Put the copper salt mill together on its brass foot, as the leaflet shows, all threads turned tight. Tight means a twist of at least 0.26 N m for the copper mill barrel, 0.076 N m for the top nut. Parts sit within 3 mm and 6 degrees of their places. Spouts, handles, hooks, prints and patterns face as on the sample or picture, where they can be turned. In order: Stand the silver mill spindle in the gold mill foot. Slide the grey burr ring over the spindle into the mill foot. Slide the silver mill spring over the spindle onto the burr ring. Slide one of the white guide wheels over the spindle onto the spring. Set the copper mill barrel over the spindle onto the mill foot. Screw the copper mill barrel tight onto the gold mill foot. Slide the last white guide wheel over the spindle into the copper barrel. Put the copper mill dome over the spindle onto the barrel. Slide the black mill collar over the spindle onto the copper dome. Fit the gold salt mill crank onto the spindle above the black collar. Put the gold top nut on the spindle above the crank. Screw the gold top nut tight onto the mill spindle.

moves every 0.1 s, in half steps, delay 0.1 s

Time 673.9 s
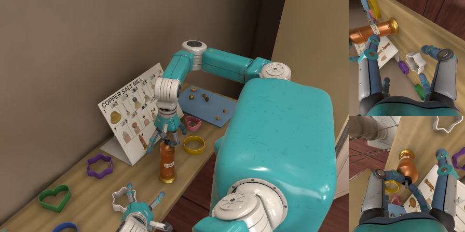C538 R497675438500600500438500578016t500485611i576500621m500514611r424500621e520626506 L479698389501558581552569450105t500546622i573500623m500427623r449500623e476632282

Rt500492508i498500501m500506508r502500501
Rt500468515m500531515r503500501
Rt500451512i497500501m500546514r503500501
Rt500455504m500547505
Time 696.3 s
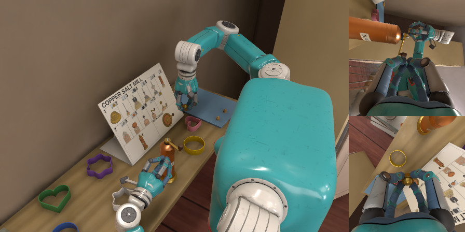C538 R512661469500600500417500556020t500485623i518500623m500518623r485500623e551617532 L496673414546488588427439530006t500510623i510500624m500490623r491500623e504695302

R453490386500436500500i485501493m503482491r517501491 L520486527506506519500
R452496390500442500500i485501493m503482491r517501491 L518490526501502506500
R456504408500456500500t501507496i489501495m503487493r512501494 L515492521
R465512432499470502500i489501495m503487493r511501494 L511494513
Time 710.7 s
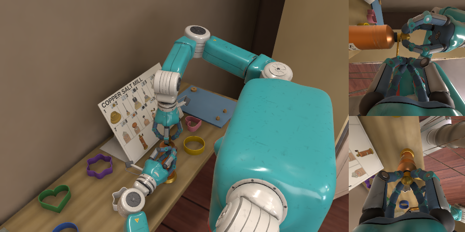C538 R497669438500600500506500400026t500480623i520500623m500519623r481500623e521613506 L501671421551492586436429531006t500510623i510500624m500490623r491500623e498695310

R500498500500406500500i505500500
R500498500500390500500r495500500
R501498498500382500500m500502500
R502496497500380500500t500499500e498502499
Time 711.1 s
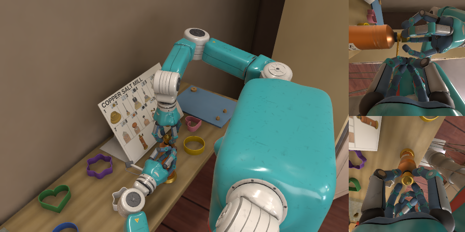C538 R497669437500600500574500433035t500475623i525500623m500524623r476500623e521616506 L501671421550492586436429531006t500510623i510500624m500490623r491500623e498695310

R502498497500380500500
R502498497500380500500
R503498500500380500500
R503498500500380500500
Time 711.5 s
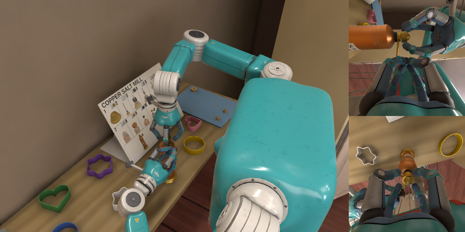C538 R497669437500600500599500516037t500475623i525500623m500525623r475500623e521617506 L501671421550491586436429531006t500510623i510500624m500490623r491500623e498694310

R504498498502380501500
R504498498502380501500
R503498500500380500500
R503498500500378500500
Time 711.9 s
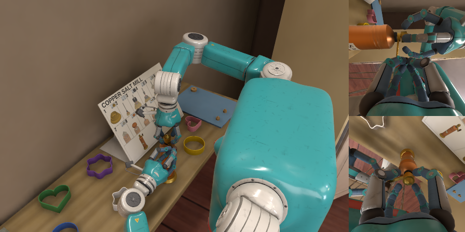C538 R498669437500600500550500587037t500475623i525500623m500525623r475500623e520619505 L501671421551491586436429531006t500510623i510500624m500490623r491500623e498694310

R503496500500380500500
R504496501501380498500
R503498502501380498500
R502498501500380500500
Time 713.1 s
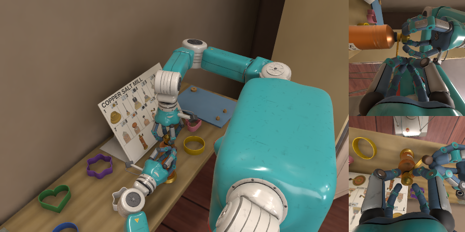C538 R498669438500600500412500453037t500475623i525500623m500525623r475500623e520625506 L501671421550492586436429531006t500510623i510500624m500490623r491500623e498694310

R500498500500396500500
R500498500500418500500
R501498498500452500500
R501496498
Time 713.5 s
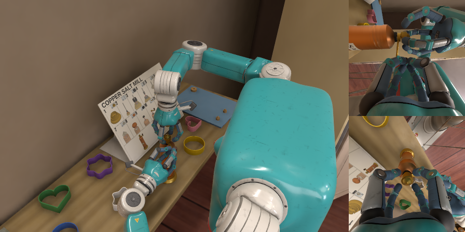C538 R497669438500600500464500407037t500475623i525500623m500525623r475500623e520626506 L501671421551492586436429531006t500510623i510500624m500490623r491500623e498694310

hold
hold
R502498501500504500500t500504500i496500500m500496500r504500500
R502498501500506500500t500505500i495500500m500495500r505500500
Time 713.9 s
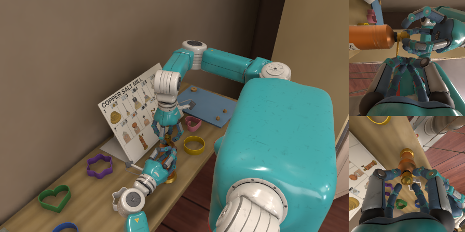C538 R497669438500600500465500406036t500475623i525500623m500525623r475500623e520626506 L501671421551492586436429531006t500510623i510500624m500490623r491500623e498694310

R503498500500506500500t500505500i495500500m500495500
R501498498500512500500t500505500i495500500m500495500r505500500
R501498498500536500500t500505500i495500500m500495500r505500500
R503498500500566500500t500505500i495500500m500495500r505500500
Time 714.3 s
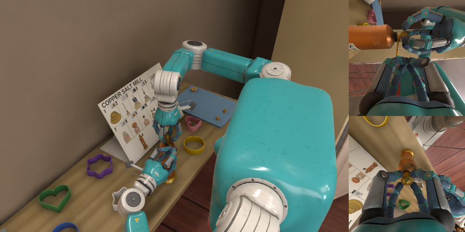C538 R497669438500600500451500413023t500482623i519500623m500519623r481500623e520626506 L501671421551491586436429531006t500510623i510500624m500490623r491500623e498694310

R504498501500594500500t500499500i495500500m500499500r505500500
R503498500500612500500t500503499i495500498m500495498r504500498
R504498498500618500500t500507496i489500494m500489494r510500494
R504498498500620500500t500512494i484500491m500483491r516500491
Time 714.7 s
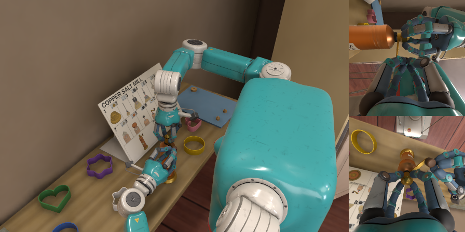C538 R498669438500600500404500472021t500483623i517500623m500517623r483500623e520625506 L501671421551491586436429531006t500510623i510500624m500490623r491500623e498694310

R504498498500620500500i484500491r516500491e500486497
R502496497500620500500r516500492
R501496498502620501500i485500492
R501496498500620500500
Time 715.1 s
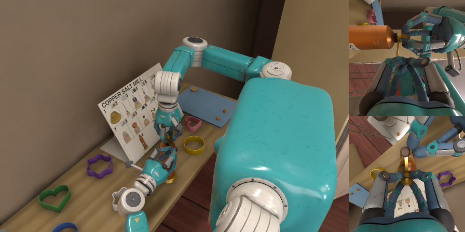C538 R498669438500600501418500557019t500484623i516500623m500517623r483500623e520622506 L501671421550492586436429531006t500510623i510500624m500490623r491500623e499694310

R501496498499620502500
R501496498499620502500
R501496496502620501500
R500496497500620500500
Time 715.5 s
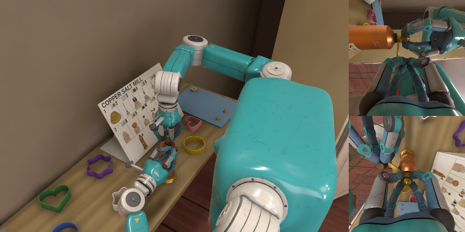C538 R498669437500600500494500600019t500484623i516500623m500517623r483500623e520621506 L501671421551492586436429531006t500510623i510500624m500490623r491500623e499694310

R500496497500620500500
R501496498500620500500
R501496498500620500500
R500496500499620502500
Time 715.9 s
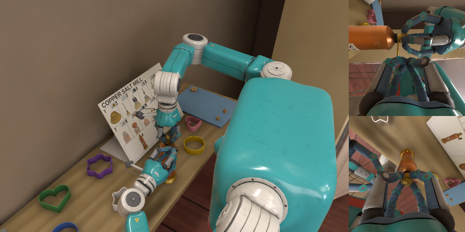C538 R498669437500600500566500575019t500484623i516500623m500517623r483500623e520620505 L501671421551492586436429531006t500510623i510500624m500490623r491500623e499694310

R500496500500622503500
R500496500502622501500
R500496500500620500500
R499496502500620500500
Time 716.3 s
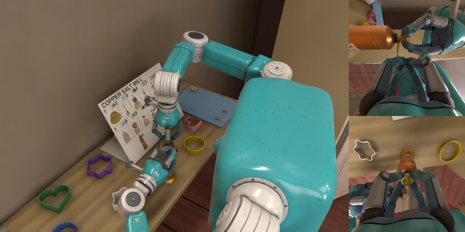C538 R497669437500600500599500484019t500484623i516500623m500517623r483500623e520617505 L501671421551491586436429531006t500510623i510500624m500490623r491500623e499694310

R500496503500620500500
R502496501500620500500
R503496500499620502500e505482504
R503496500499618502500
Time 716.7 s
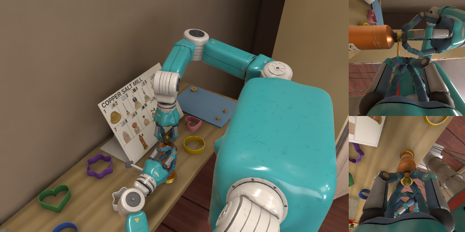C538 R497669438500600500550500413019t500484623i516500623m500517623r483500623e521615506 L501671421551491586436429531006t500510623i510500624m500490623r491500623e499694310

R502496501500604500500
R502496501500584500500
R502496501500548500500
R503496500500516500500
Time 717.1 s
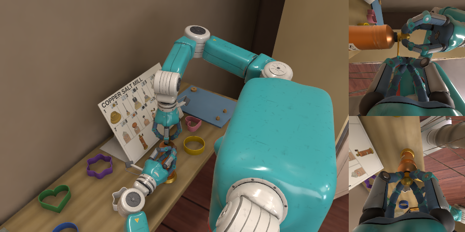C538 R497669438500600500493500400019t500484623i516500623m500517623r483500623e521613506 L501671421551491586436429531006t500510623i510500624m500490623r491500623e498694310

hold
R501496498500500500500
Rt500508496i488500494m499488494r512500494
R501496498500498500500t500503499i496500498m500496498r504500498
R501496498500494500500t500499500i501500500m500501500r499500500
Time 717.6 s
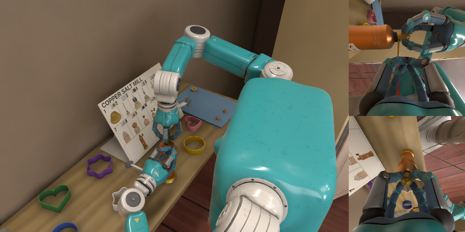C538 R497669438500600500491500400020t500484623i516500623m500517623r483500623e521612506 L501671421551492586436429531006t500510623i510500624m500490623r491500623e498694310

R501496498500492500500t500498500i502500500m500502500r498500500
R503496500500488500500t500497500i503500500m500503500r497500500
R503498500500464500500t500496500i504500500m500504500r496500500
R500498500500434500500t500494500i506500500m500506500r495500500
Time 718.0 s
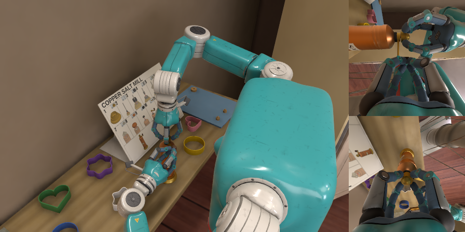C538 R497669438500600500506500400027t500480623i520500623m500520623r480500623e521613506 L501671421551492586436429531006t500510623i510500624m500490623r491500623e498694310

R501498498500406500500r495500500
R501498498500390500500
R501498498500382500500
R501498498500380500500i501500500
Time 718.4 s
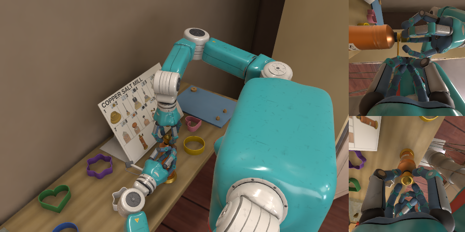C538 R497669437500600500574500433036t500475623i525500623m500525623r475500623e521616506 L501671421551492586436429531006t500510623i510500624m500490623r491500623e498694310

R502498497500380500500
R502498497500380500500
R502496497500380500500
R503496500500380500500
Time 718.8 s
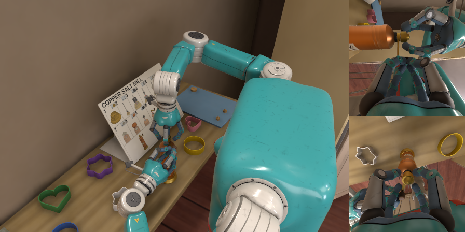C538 R497669437500600500600500504036t500475623i525500623m500525623r475500623e520618506 L501671421551492586436429531006t500510623i510500624m500490623r491500623e498694310

R503498500500380500500
R503498500500380500500
R503498500500380500500
R503498500500378500500
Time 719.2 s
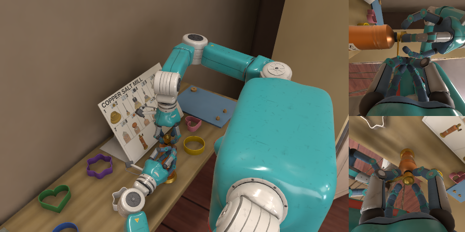C538 R497669437500600500550500587036t500475623i525500623m500525623r475500623e520620505 L501671421551491586436429531006t500510623i510500624m500490623r491500623e498694310

R504498501500378500500
R504498501500380500500
R503498500500380500500
R502496501500380500500
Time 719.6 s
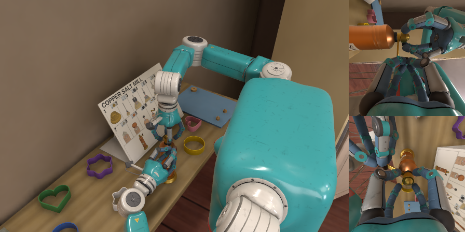C538 R498669437500600500463500593036t500475623i525500623m500525623r475500623e520622506 L501671421551492586436429531006t500510623i510500624m500490623r491500623e498694310

R502496501500380500500
R502498501500380500500e502500504
R502498501500380500500
R502498501500380500500
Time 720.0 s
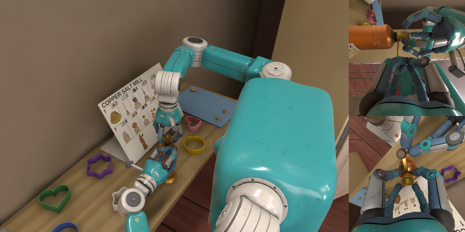C538 R498669438500600500404500529036t500475623i525500623m500525623r475500623e520623506 L501671421551491586436429531006t500510623i510500624m500490623r491500623e498694310

R500498500501380498500
R500498500501380498500
R500496500500380500500
R499496502500382500500
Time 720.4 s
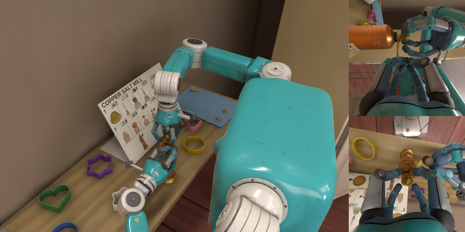C538 R498669438500600500417500444036t500475623i525500623m500525623r475500623e520625506 L501671421551491586436429531006t500510623i510500624m500490623r491500623e498694310

R500498500500396500500
R501498498500418500500
R501498498500452500500
hold
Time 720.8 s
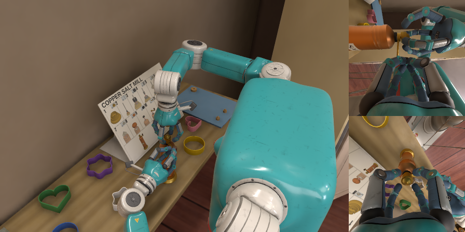C538 R497669438500600500464500407036t500475623i525500623m500525623r475500623e520626506 L501671421551492586436429531006t500510623i510500624m500490623r491500623e498694310

hold
R500498500500500500500
hold
hold
R503498500500504500500t500504500i496500500m500496500r504500500
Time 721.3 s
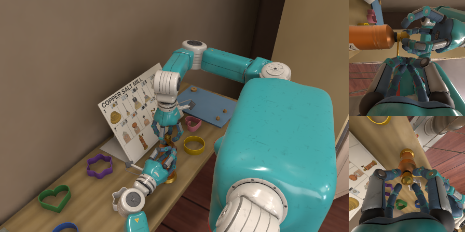C538 R497669438500600500465500406036t500475623i525500623m500525623r475500623e520626506 L501671421551492586436429531006t500510623i510500624m500490623r491500623e498694310

R503498500500506500500t500505500i495500500m500495500
R503498500500506500500i495500500r504500500
R502498501500512500500t500505500i495500500m500495500r505500500
R502496501500536500500t500505500i495500500m500495500
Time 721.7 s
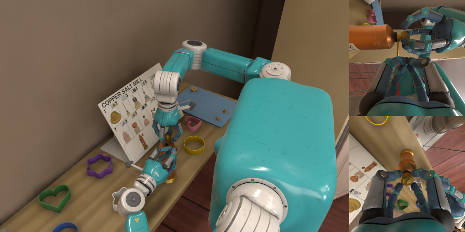C538 R497669438500600500461500408027t500480623i521500623m500521623r479500623e520626506 L501671421551491586436429531006t500510623i510500624m500490623r491500623e498694310

R503496500500566500500t500505500i495500500m500495500r505500500
R504498498502594501500t500505500i495500500m500499500r505500500
R504498498502612501500t500501499i498500499m500498499r501500499
R501498498499618502500t500505497i492500496m500491496r507500496
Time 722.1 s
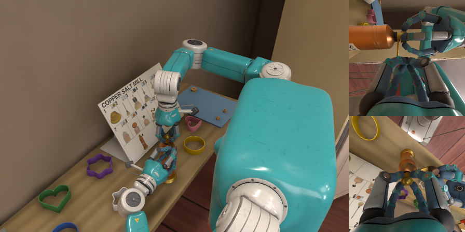C538 R498669438500600500425500434022t500484624i517500624m500519624r482500624e520625506 L501671421551491586436429531006t500510623i510500624m500490623r491500623e498694310

R501498498499620502500t500509495i486500493m500484493r513500493
R503498500500620500500t500512494i483500491m500482491r517500492
R504496498500620500500r516500492
R502496497500620500500
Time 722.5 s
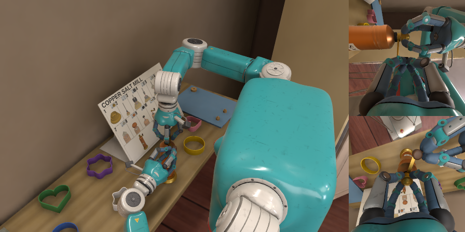C538 R498669438500600500401500516020t500484623i516500623m500517623r483500622e520624506 L501671421551491586436429531006t500510623i510500624m500490623r491500623e498694310

R502496497500620500500
R502496497499620502500
R500496497500620503500
R500496497500620500500
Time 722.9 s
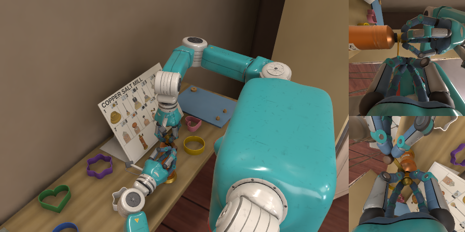C538 R498669437500600500461500592019t500485623i516500623m500517623r483500622e520622506 L501671421551492586436429531006t500510623i510500624m500490623r491500623e498694310

R500496497500620500500
R501496498500620500500
R501496498500622500500
R500496500499622502500
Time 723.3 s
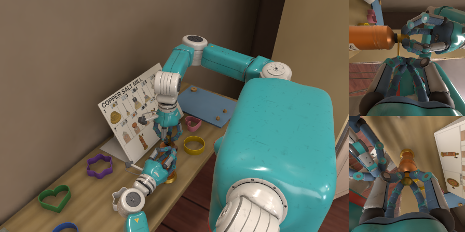C538 R498669437500600500548500588019t500485623i516500623m500517623r483500622e520620505 L501671421551492586436429531006t500510623i510500624m500490623r491500623e498694310

R500496500500620503500
R500496500500620500500e501484498
R500496500500620500500
R500496500500620500500
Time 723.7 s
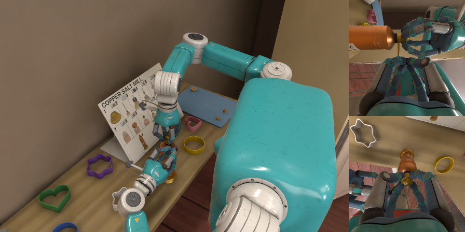C538 R497669437500600500598500518019t500485623i516500623m500517623r483500622e520618506 L501671421551491586436429531006t500510623i510500624m500490623r491500623e498694310

R500496500500620500500
R500496500500620500500
R502496501500620500500
R502496501500620500500
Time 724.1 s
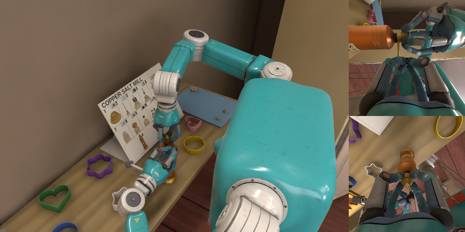C538 R497669437500600500575500434019t500485623i516500623m500517623r483500622e521615506 L501671421551492586436429531006t500510623i510500624m500490623r491500623e498694310

R502496501502618501500
R502496501502604501500
R503496500499584502500
R503496500499548502500
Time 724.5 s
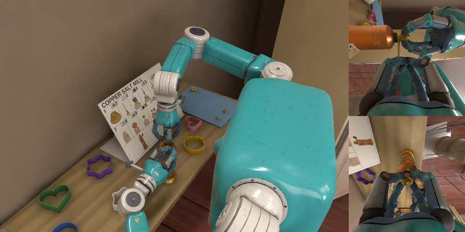C538 R497669438500600501512501401019t500485623i516500623m500517623r483500622e521613506 L501671421550492586436429531006t500510623i510500624m500490623r491500623e498694310

R502496501500518500500
hold
hold
R501496498500496500500t500508496i488500494m500487494r511500495
